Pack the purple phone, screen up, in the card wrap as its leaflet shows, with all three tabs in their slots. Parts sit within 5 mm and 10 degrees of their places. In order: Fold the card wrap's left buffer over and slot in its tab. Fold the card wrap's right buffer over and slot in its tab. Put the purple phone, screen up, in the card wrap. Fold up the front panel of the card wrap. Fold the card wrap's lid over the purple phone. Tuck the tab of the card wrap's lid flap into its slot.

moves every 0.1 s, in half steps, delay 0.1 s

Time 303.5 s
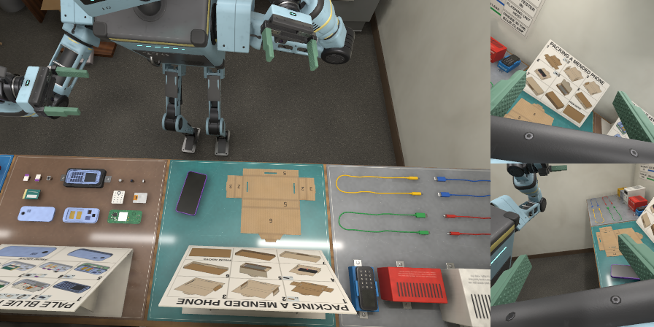C567 R395649362599516505506496400110e325707394 L527627366508513401408462487110e574677429

hold
R500494500e492490504 L500494500
R499478502e481470510 L501480503e499482502
R499462502e476450512 L500462504e501466503
R499450502498500499500e479440511 L499450504498500499500e502452507
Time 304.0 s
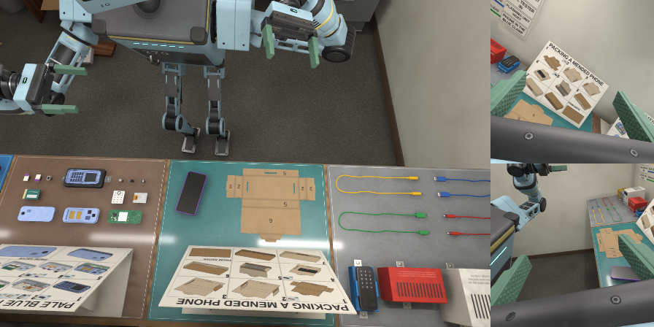C567 R395644362599516505506496400110e322700395 L527622366508513401408462487110e574672429

R499446502e484436509 L499446502e502444511
R500450500e488440510 L500450500e502448511
R501458498e489446511 L501456498e502454507
R499466497e491454514 L500466496e499464502
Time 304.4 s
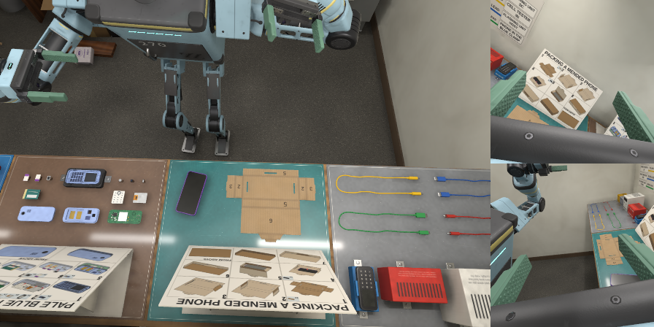C567 R395633362599516505506495400110e319687397 L527611367509512401408462487110e575660432

R499482497e491466518 L500482496502500501500e499480497
R499498497502500501500e493486512 L499498497
hold
R501502498
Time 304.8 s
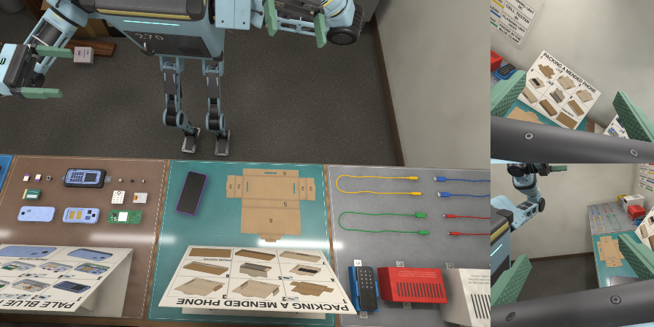C567 R395631362599516506506496400110e317683400 L527609366508513401408462487110e574658431

hold
hold
B500501500
B501504501
B502509502
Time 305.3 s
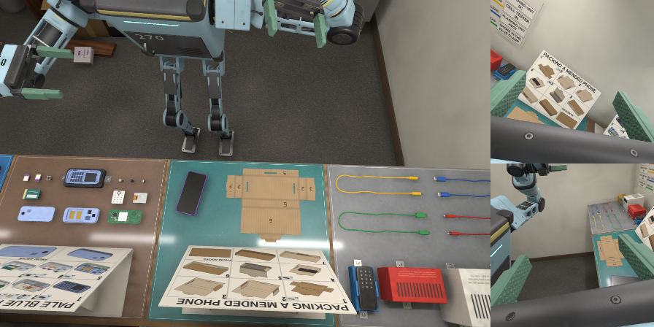C567 R395631362599516506506496400110e318683399 L527609366509513401408462487110e575658431

B503514503
B504519504
B505523505
B505527506
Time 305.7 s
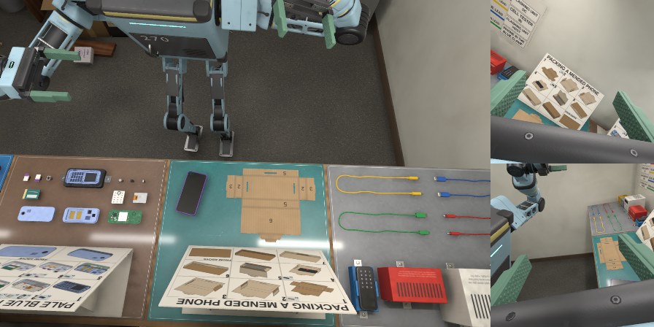C567 R403631359599516507507496400110e327683395 L535609365510513401409462486110e583658431

B506530507
B506532508
B507534508
B507536508
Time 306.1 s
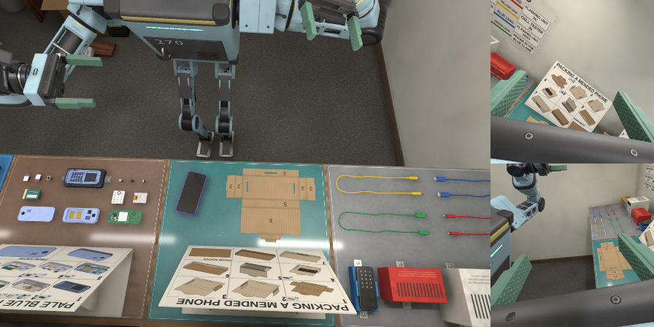C567 R419631355598516509510496401110e342683389 L551609363512513402409462484110e598658430

L501500498 B507537508
B507536508
B507535508
B507533508
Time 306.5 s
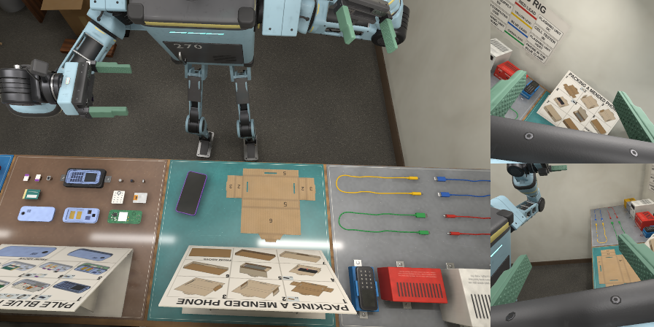C567 R438631350598516511512496401110e360683382 L569609361514513402409462482110e615658430

B506531507
B506529506
B505526506
B504521505
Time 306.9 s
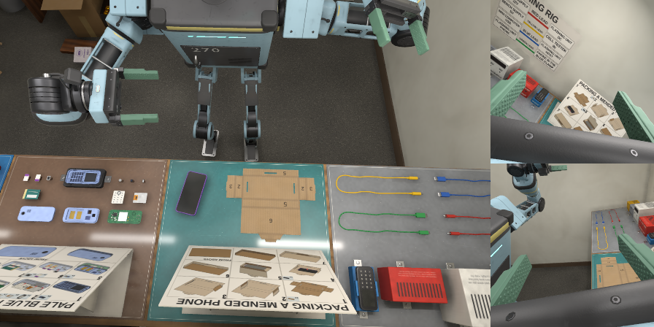C567 R454631346598516513514496401110e375683377 L585609360516513402410462480110e628658430

B503517504
B503512503
B502507502
hold
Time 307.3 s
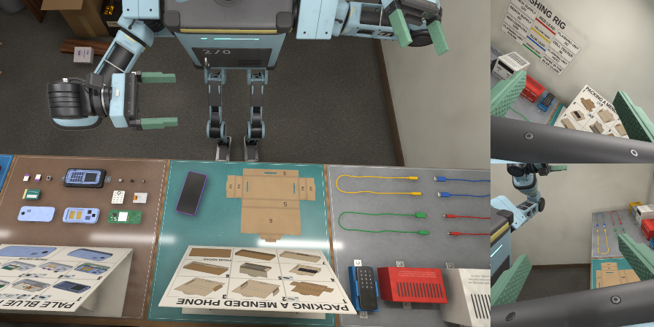C567 R462631344598516515515496401110e381683374 L593609360517513402410462479110e634658430

hold
hold
hold
hold
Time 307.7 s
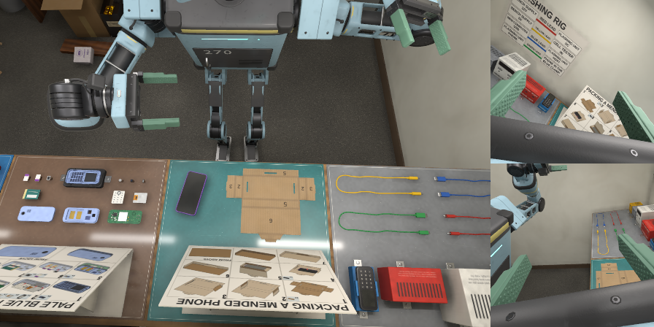C567 R461631344598516515515496401110e381683374 L592609360517513402410462479110e634658430

E497503
E480517
E454539
E434557
